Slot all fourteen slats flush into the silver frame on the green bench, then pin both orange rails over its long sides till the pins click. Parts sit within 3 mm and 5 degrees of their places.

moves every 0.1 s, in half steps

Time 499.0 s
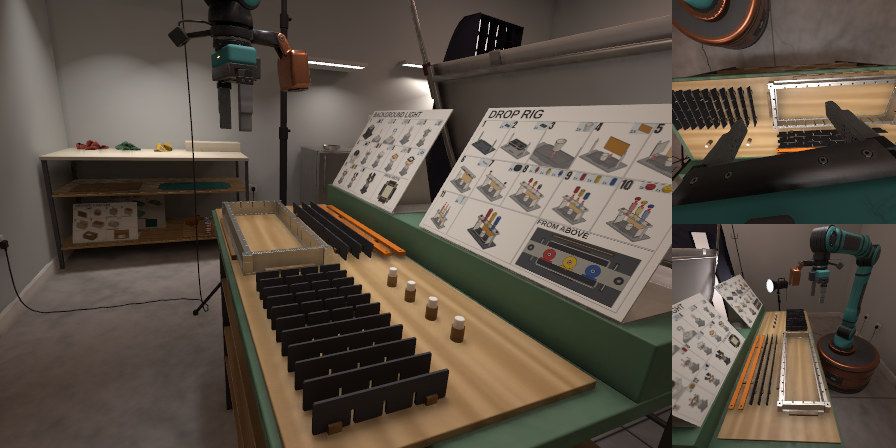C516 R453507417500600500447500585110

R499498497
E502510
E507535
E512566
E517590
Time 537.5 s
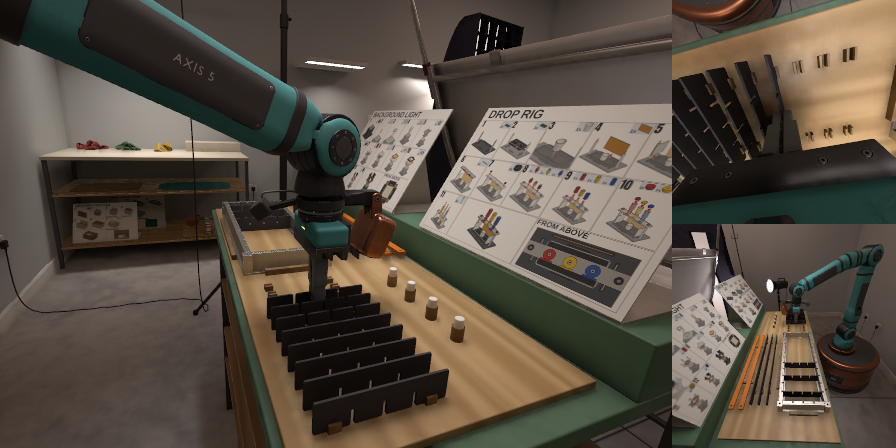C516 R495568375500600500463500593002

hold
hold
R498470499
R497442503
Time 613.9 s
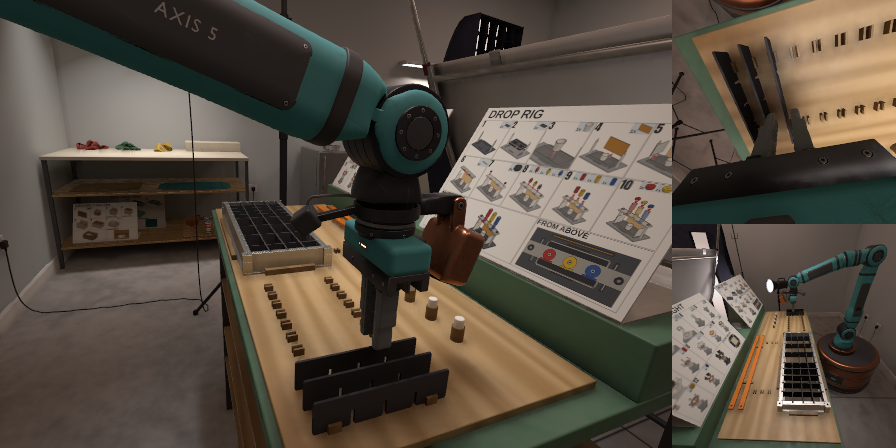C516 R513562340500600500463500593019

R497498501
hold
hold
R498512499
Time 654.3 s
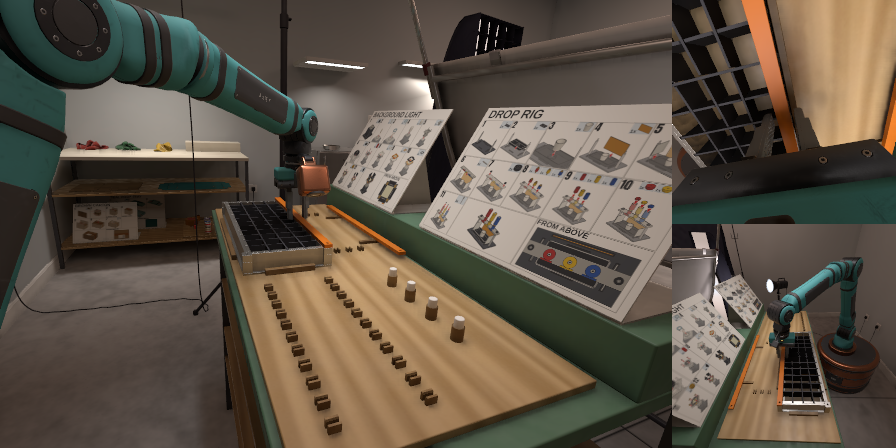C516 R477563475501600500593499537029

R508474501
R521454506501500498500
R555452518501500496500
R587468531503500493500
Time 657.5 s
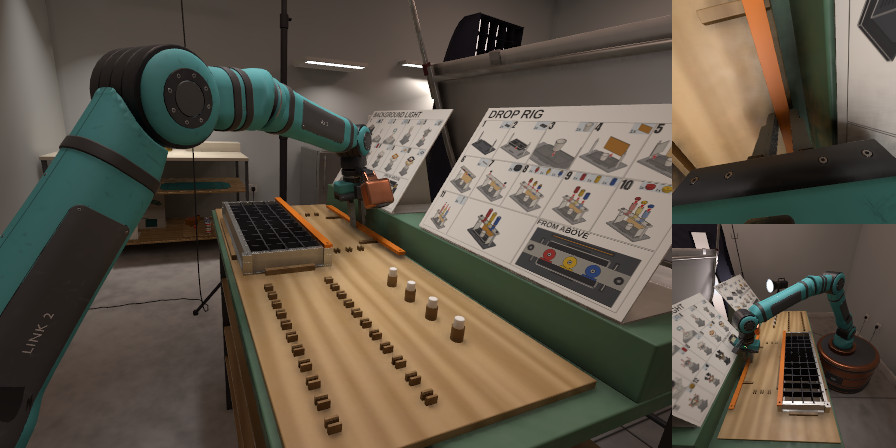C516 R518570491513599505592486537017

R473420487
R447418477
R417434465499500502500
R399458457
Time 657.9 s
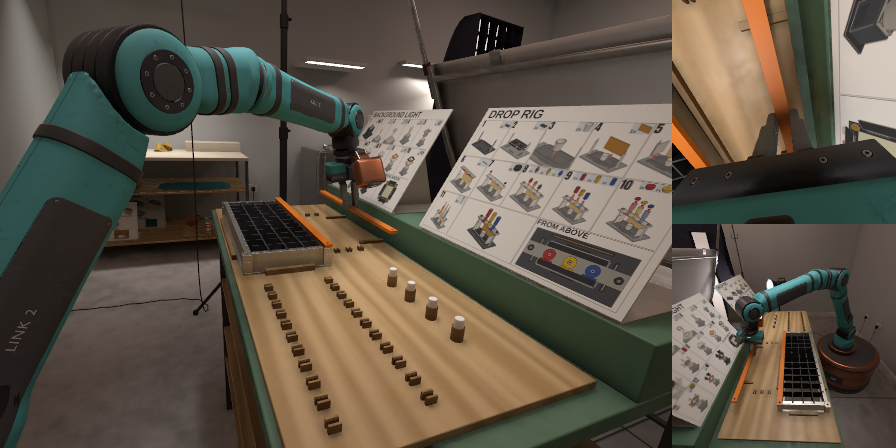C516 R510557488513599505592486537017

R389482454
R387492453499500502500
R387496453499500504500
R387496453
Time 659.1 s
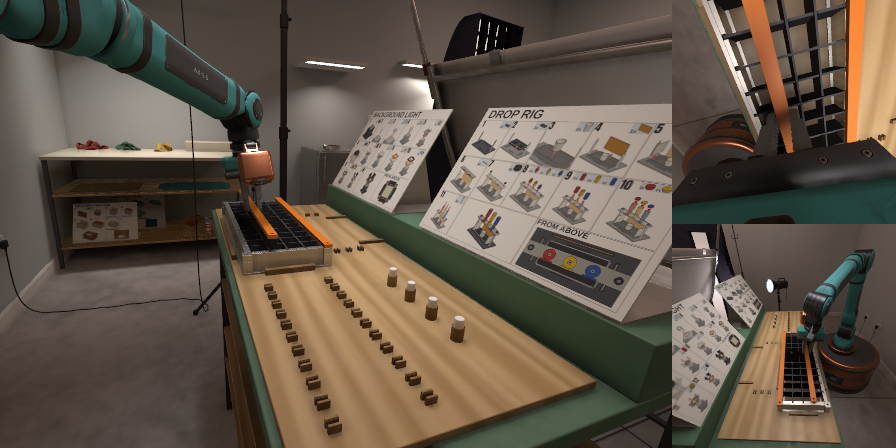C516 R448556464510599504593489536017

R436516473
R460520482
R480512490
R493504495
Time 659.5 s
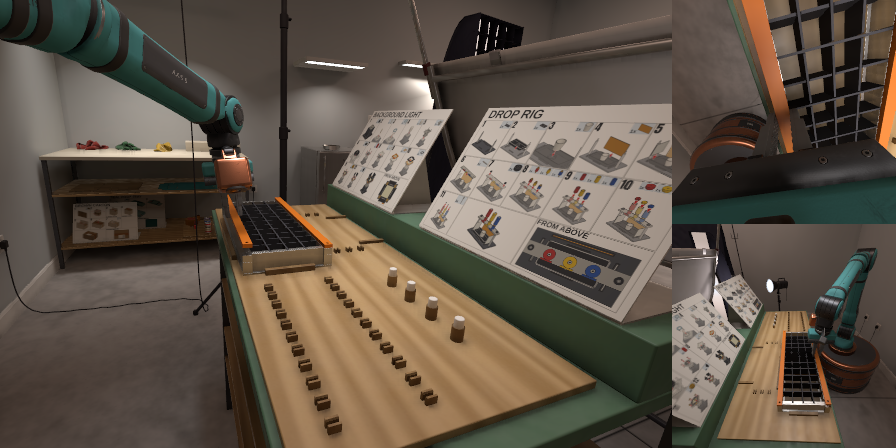C516 R439560460509600503593491536017

hold
hold
R501496498501500498500
R501496498502500494500
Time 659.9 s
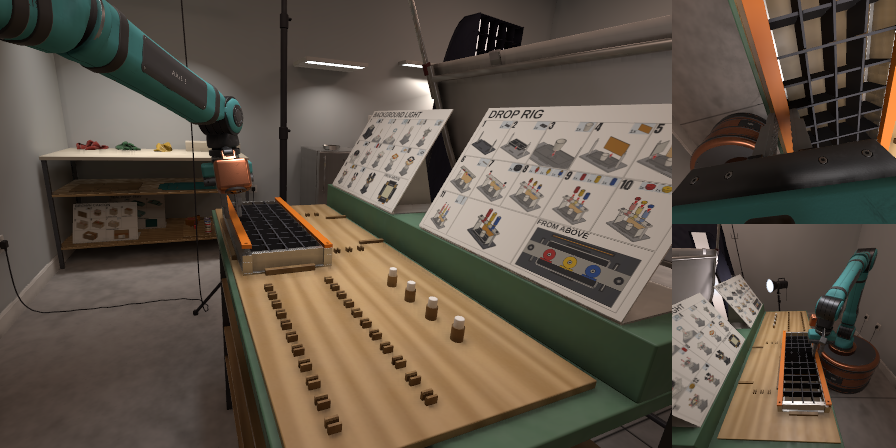C516 R439560460509600503593491536017

hold
R499498497504498495500
R499502497
R499504497
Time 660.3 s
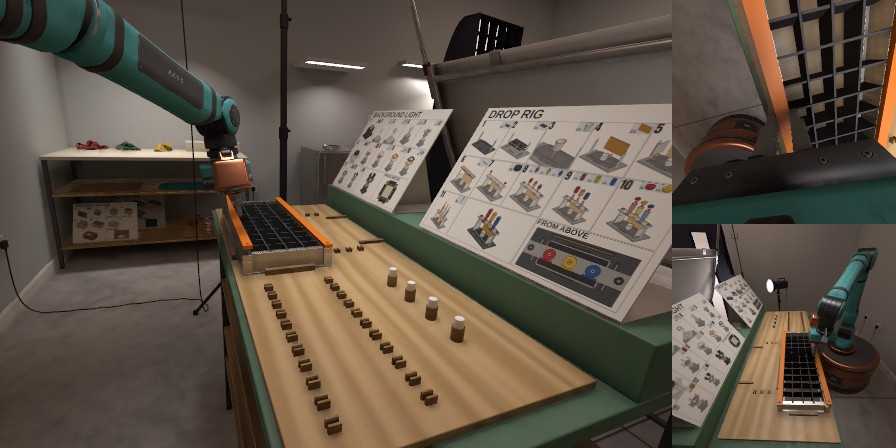C516 R439560460511599505592487537017

R499508497
R499510497
R499510497
R499506497
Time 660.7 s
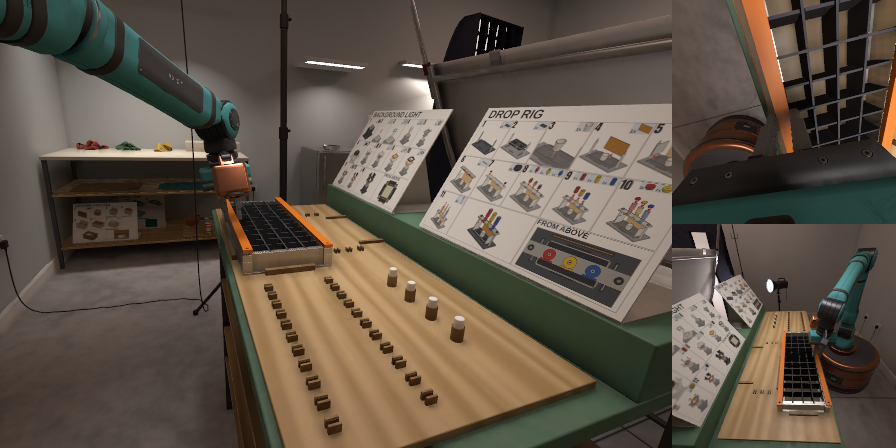C516 R439562460512599505592487537017

R501502498
hold
hold
R499498497
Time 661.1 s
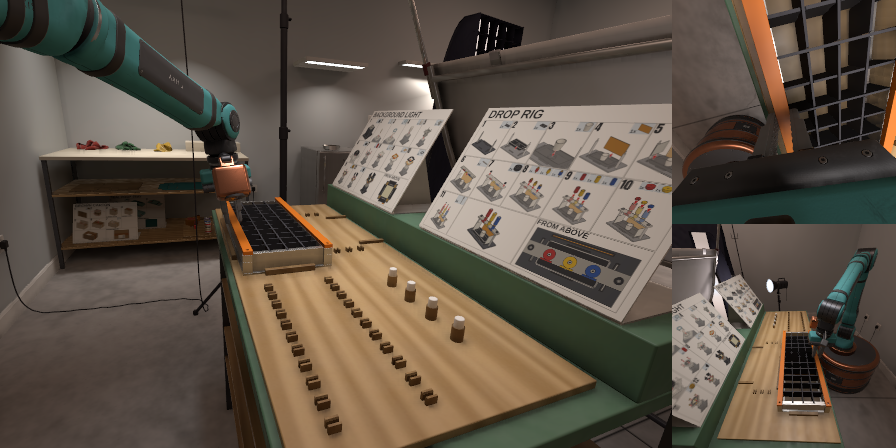C516 R439563460512599505592487537017

hold
R499498497500500500511
hold
hold
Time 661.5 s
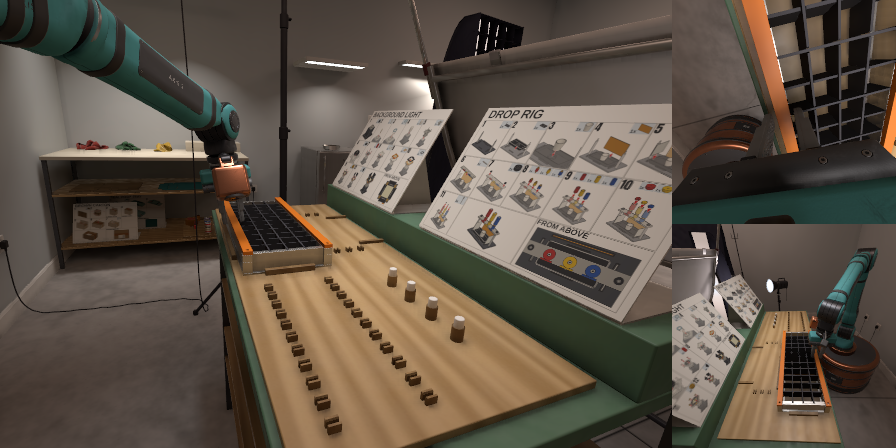C516 R439563460512599505592487537028

hold
hold
hold
R507474492
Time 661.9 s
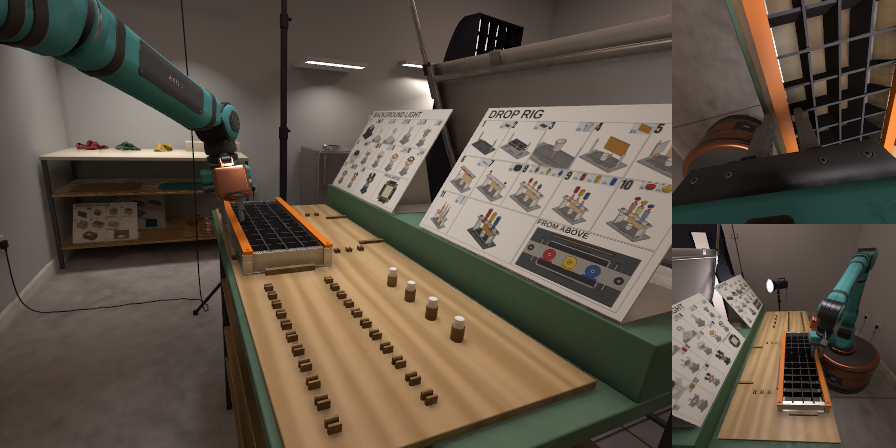C516 R439563460512599505592487537028

R521454485
R551450464
R579468443499500502500
R599484432499502504500
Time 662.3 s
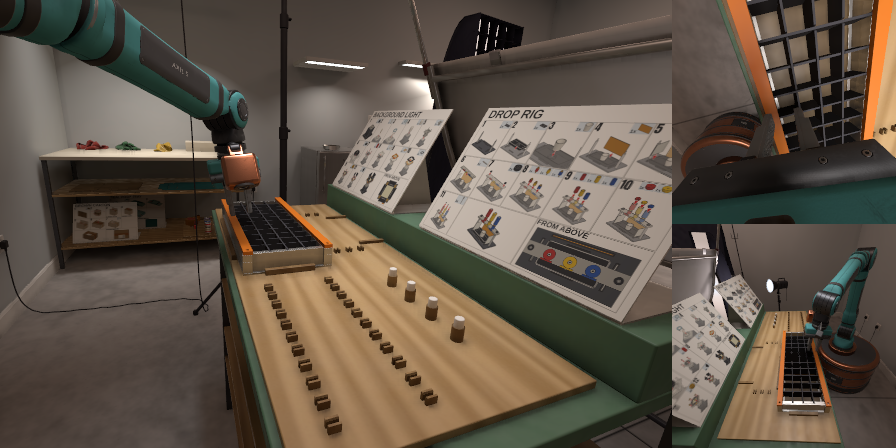C516 R447556455511599505592488537028

R605492428498502506500
R606496428
R606496428497500503500
R607496426
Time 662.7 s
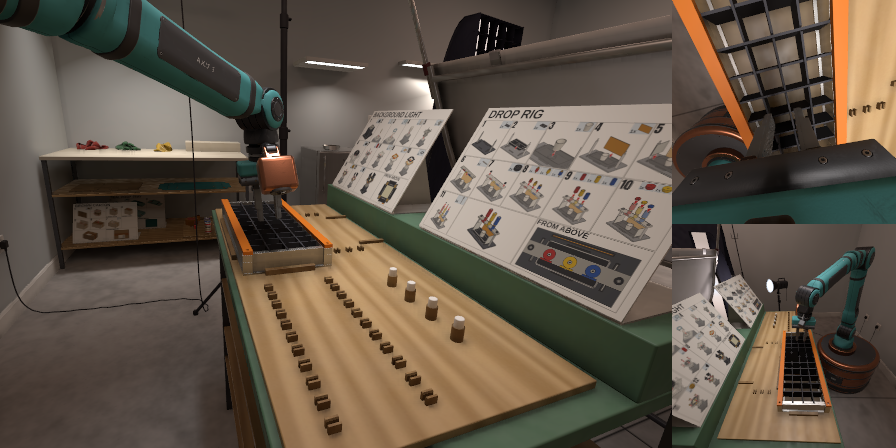C516 R467556442508600504593491537028

R607498426497500503500
R607498426499500504500
R606498428499500504500
R606498428
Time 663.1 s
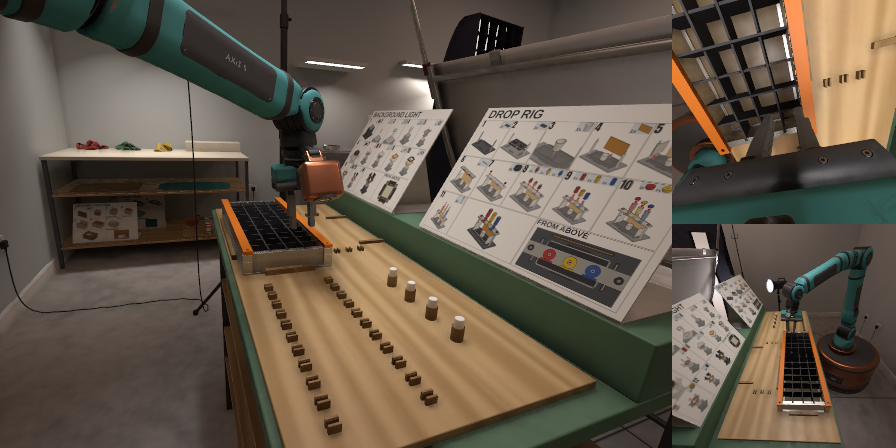C516 R484556431505600503593494537028

R606498428497500503500
R606498428497500503500
R607498427497500503500
R605500426
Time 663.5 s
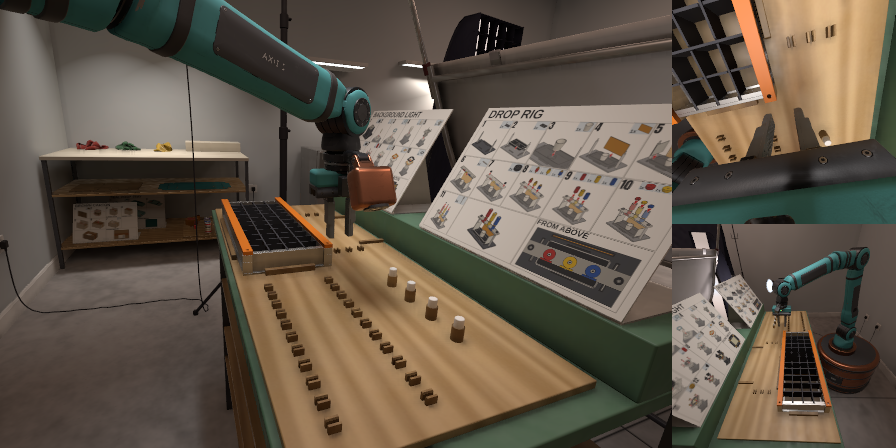C516 R506556416502600502593497537028

R604504428499500502500
R595512435499500504500
R585520444
R560526459497500501500
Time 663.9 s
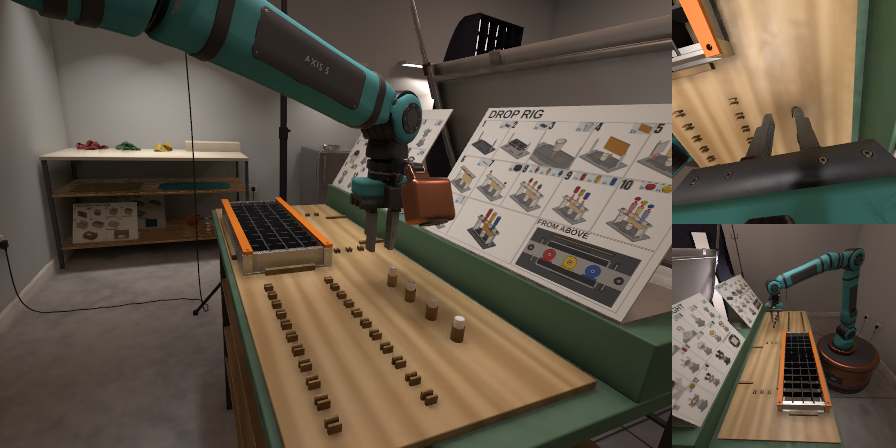C516 R524558404500600501593500537028

R536528476
R515520489
hold
hold
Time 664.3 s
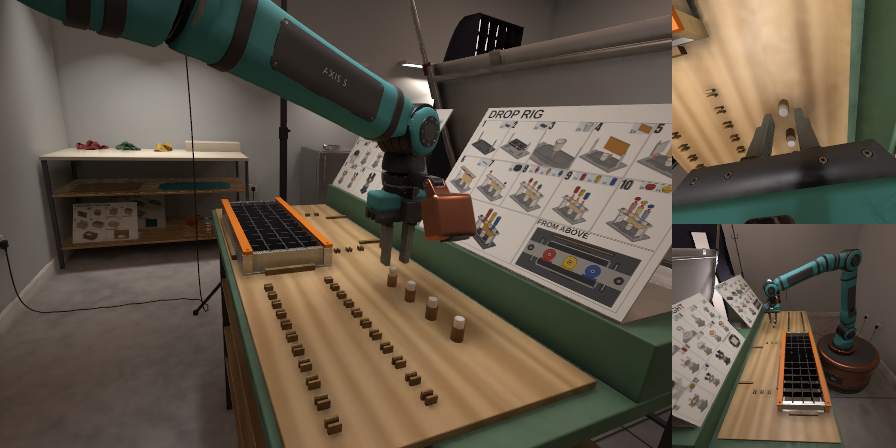C516 R529562401500600500593500538028

hold
hold
hold
E500508
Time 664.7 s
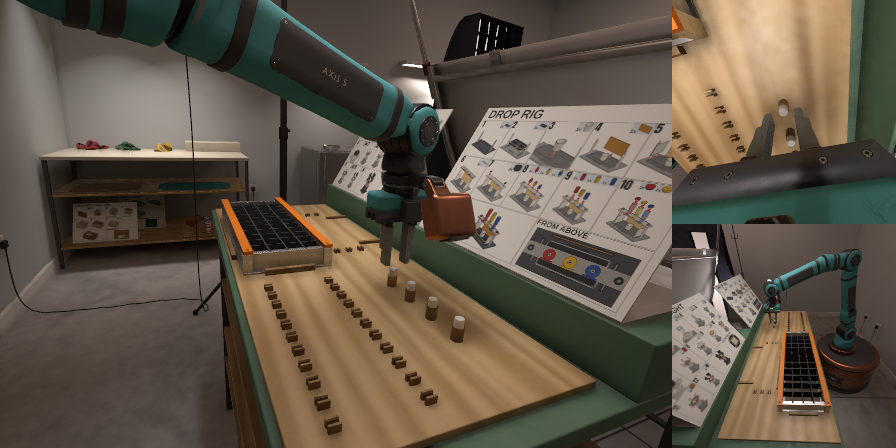C516 R529562401500600500593500537028

E500531
E500565
E500598
E500620
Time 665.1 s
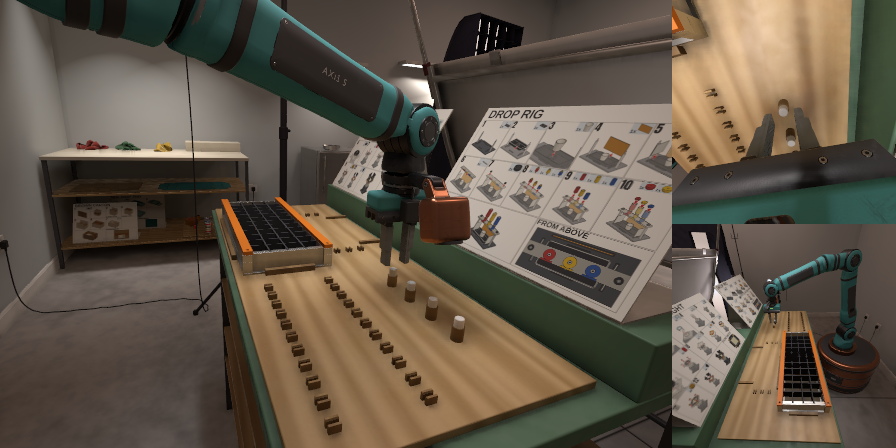C516 R529562401500600500593500537028

E500625
E500613
E500585
hold
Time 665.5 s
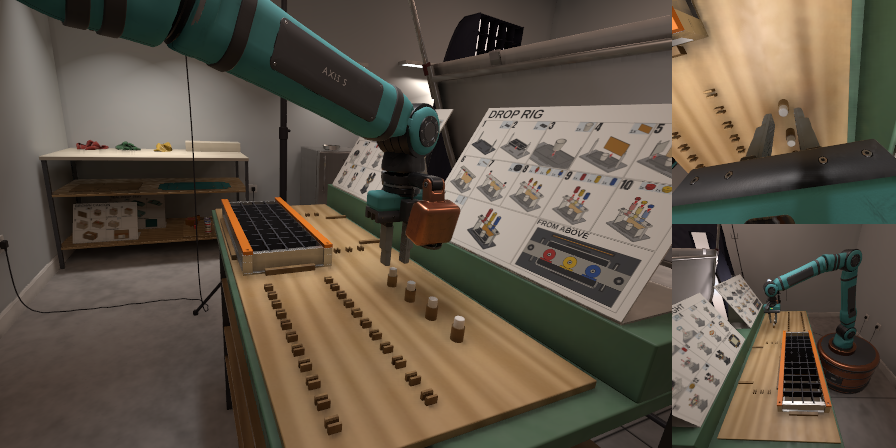C516 R529562401500600500593500537028

hold
hold
hold
hold
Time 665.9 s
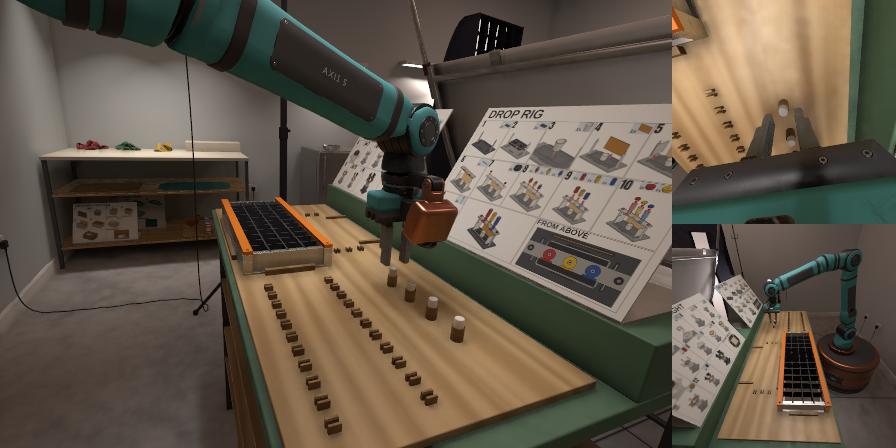C516 R529562401500600500593500537028

hold
hold
R498510499
R498522499
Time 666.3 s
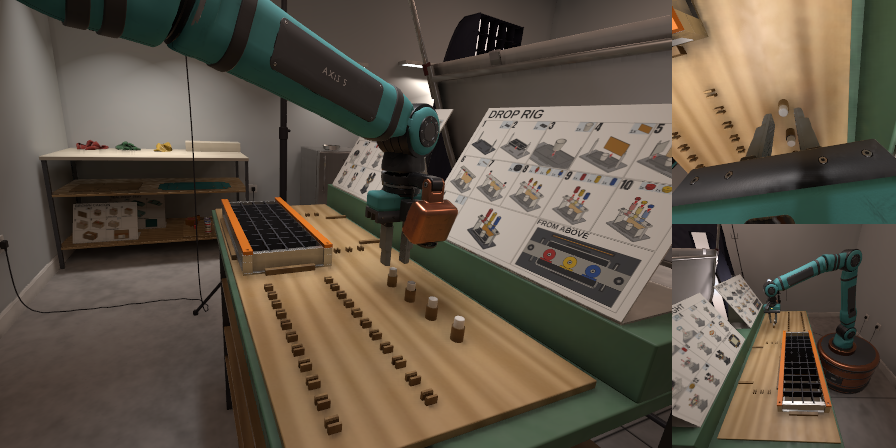C516 R529562401500600500593500537028

R498528499
R498526499
hold
R499506497
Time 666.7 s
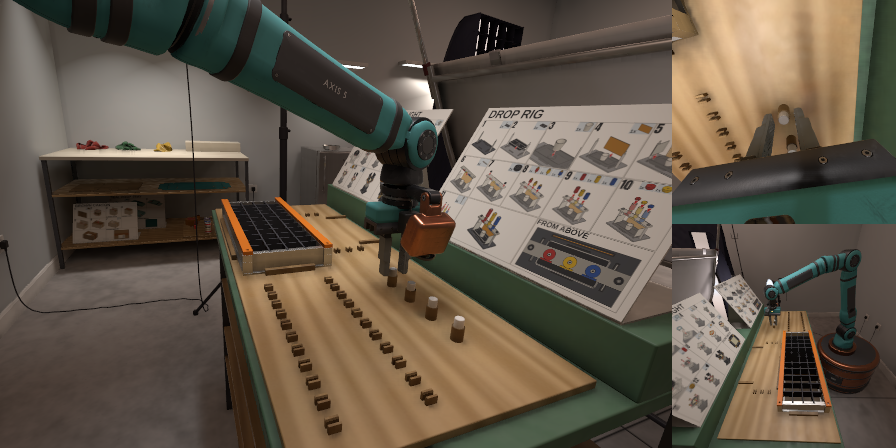C516 R529568401500600500593500537028

hold
R499498497500500500471
hold
hold
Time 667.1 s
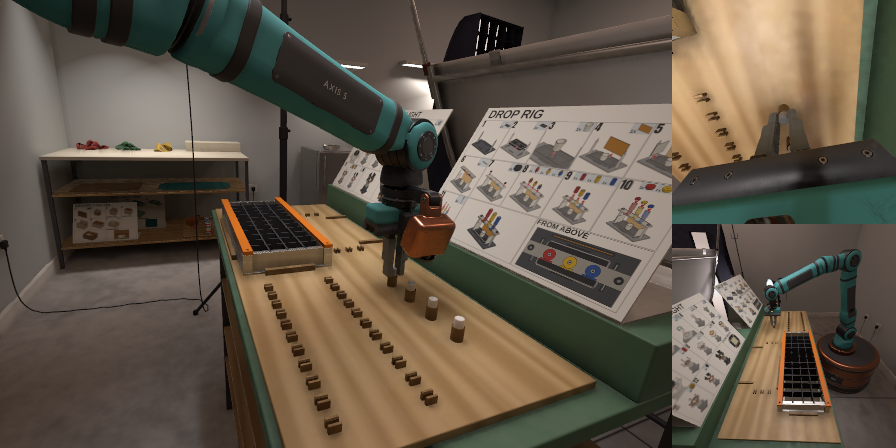C516 R529568401500600500593500537012

hold
hold
hold
R498470499
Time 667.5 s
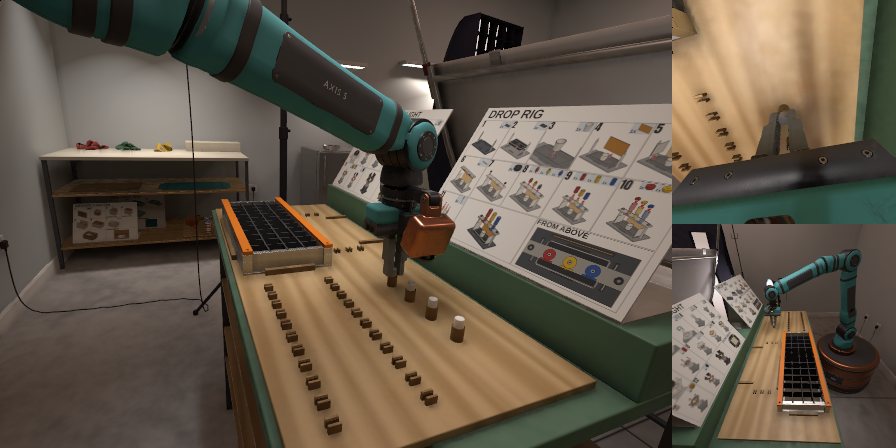C516 R529568401500600500593500538012

R495442502
R483416515
R465410533
R443428557
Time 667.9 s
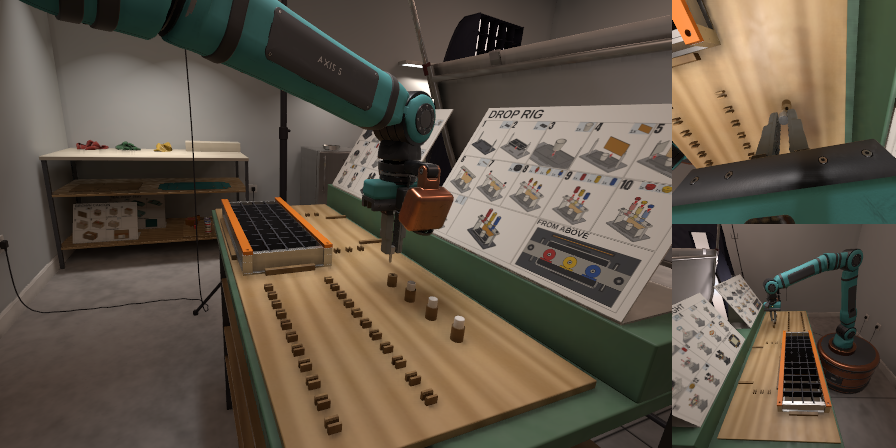C516 R526555404500600500593500537012

R423454574
R414480584
R411490587
R411496587
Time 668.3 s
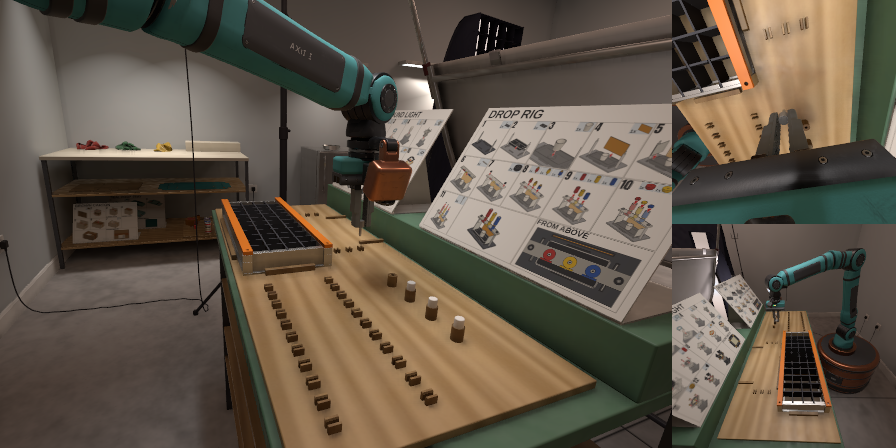C516 R512550419501600500593500537012

R408498588
R408498588
R410498589
R411498587
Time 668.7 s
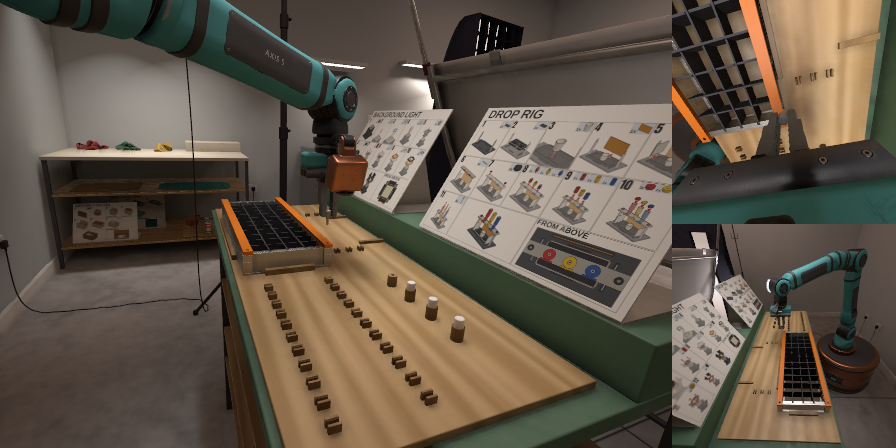C516 R495550435501600499593500537012

R411498587
R411498587
R411498587
R411498587502502501500
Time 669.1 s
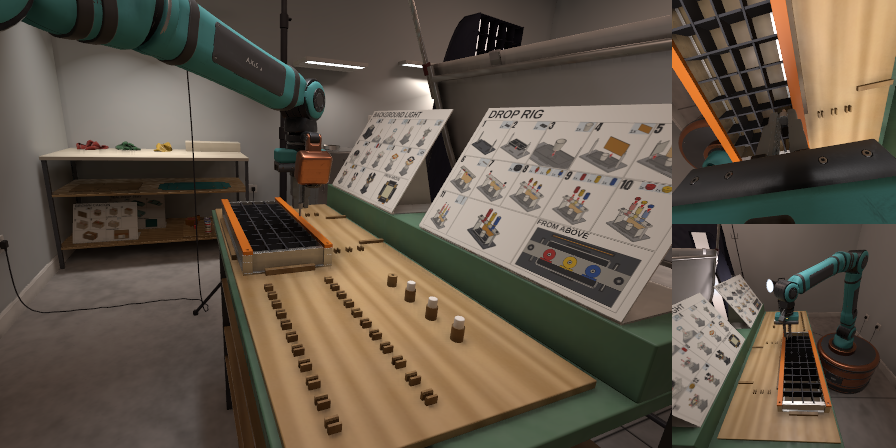C516 R479550452501600499593500537012

R411498587
R411498587
R410496587
R410496587
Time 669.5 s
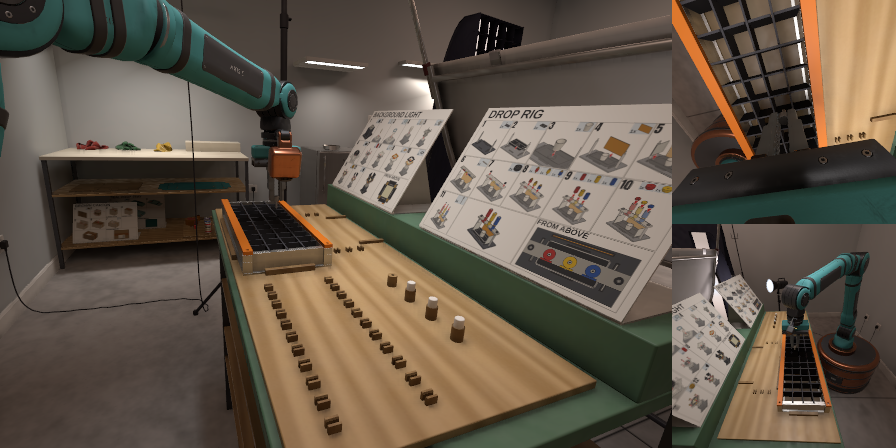C516 R462550468501600500593499537012

R411496585
R411498585
R412498586
R412498588
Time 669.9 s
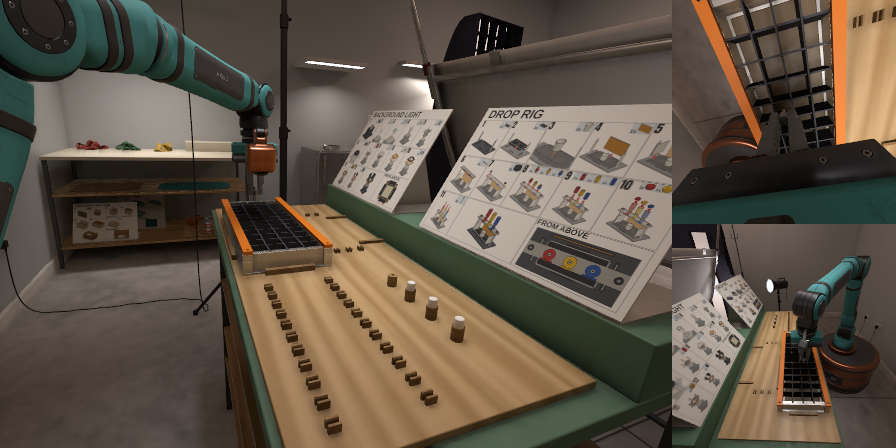C516 R446550484501600500593499537012

R412498588
R410498587
R411500585
R418504577
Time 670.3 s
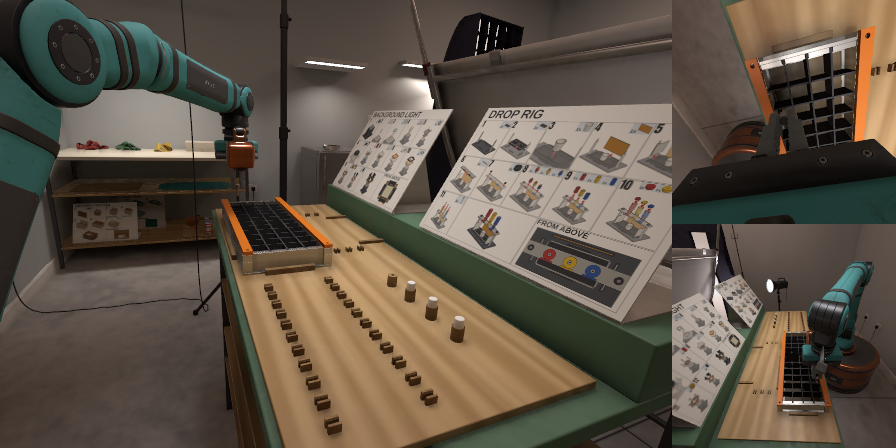C516 R430550501501600500593500537012

R428510568
R449518549
R467520530
R484514513
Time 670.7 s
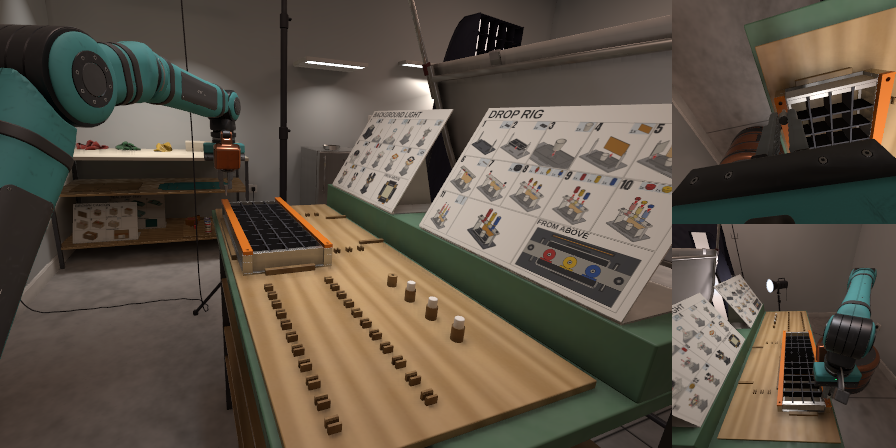C516 R419553511500600500593500537012

hold
hold
hold
R499500497
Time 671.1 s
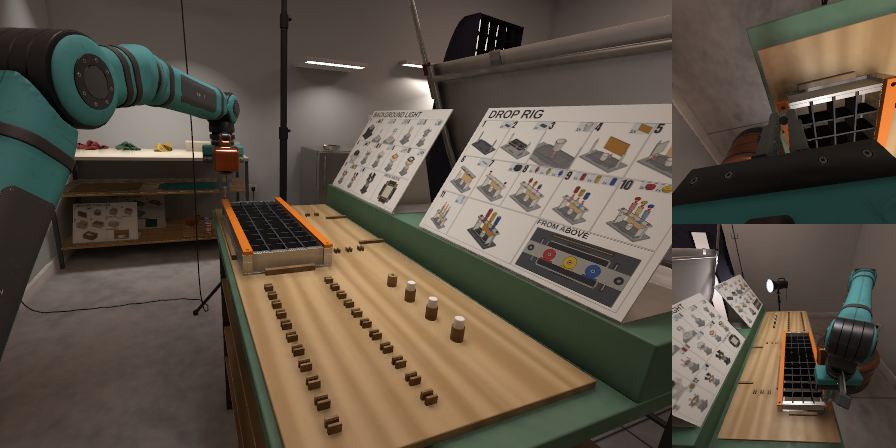C516 R418554512500600500593500537012

R499502497
R499508497
R499510497
R499512497
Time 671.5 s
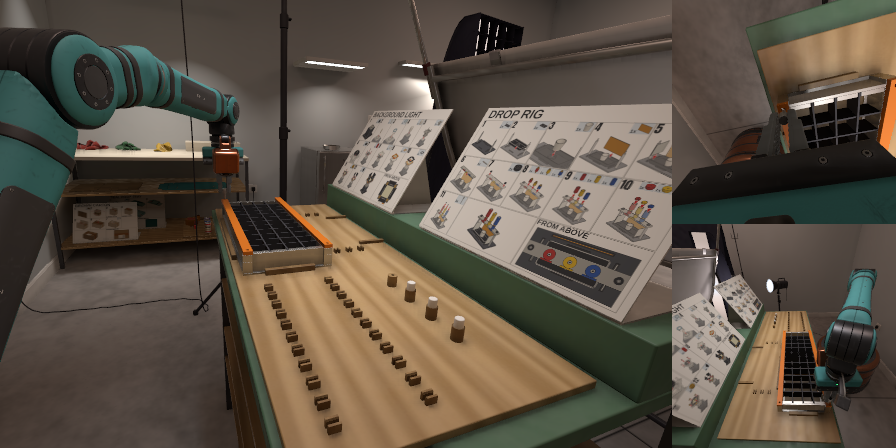C516 R418556512500600500593500537012

R499512497502500501500
R501512498
R501514498
R501518498
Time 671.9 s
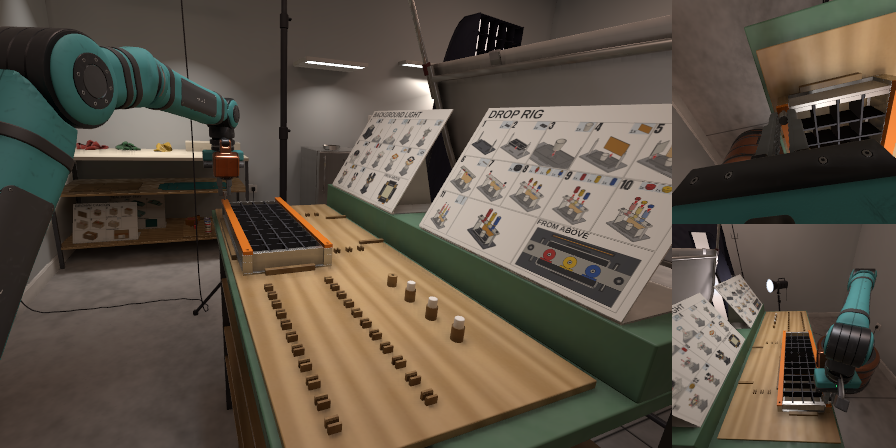C516 R418558512500600501593500537012

R501520498
R501518498
R501520498
R501522498
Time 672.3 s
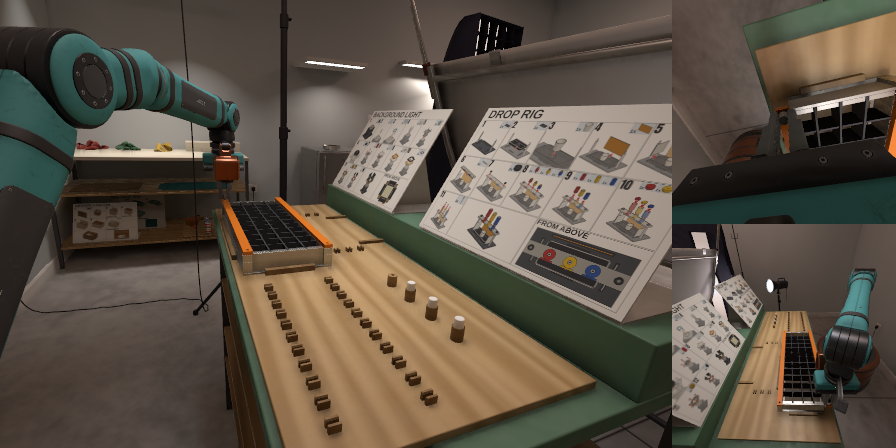C516 R418561512500600501593500537012

R501520498
hold
hold
R501508498
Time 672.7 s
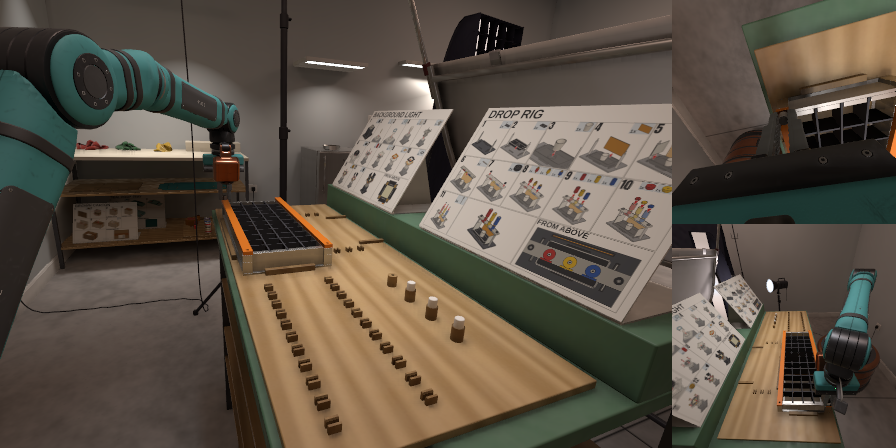C516 R418561512500600501593500537012

R501502498
R501496498
R501494498
hold
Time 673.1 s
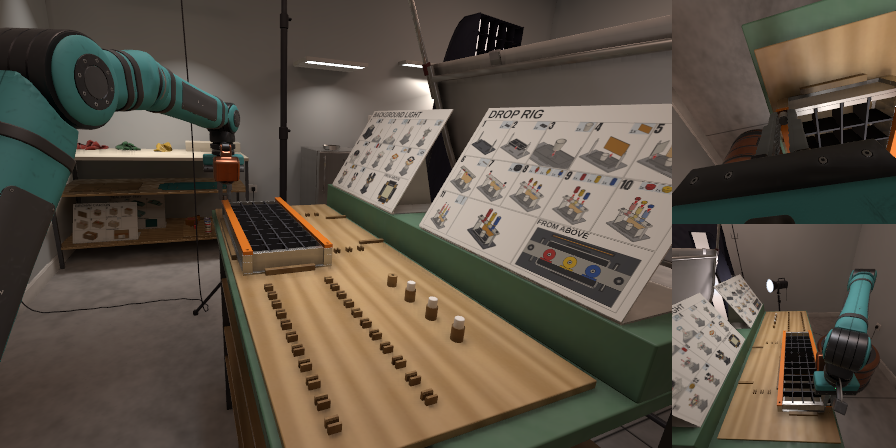C516 R418561512500600500593500537012

hold
R501494498500500500516
hold
hold
